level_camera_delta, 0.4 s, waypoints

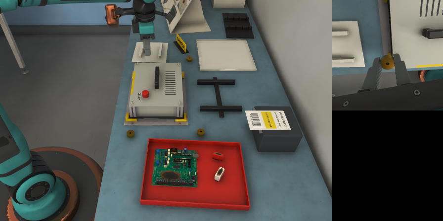R -69 564 878, 0 100 1, 14 1 -99, 23. Camera 671, 0 70 71, 100 0 0

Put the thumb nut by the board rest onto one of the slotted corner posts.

R463518478499466500477
